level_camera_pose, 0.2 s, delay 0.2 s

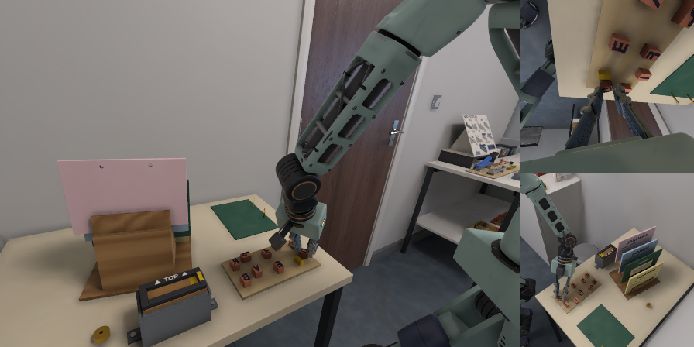R 145 391 519, 24 87 44, -88 1 47, 23. Base. Camera 433, 2 35 94, 100 -7 0
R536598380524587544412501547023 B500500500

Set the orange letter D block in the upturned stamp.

R536594380523587544411501546000
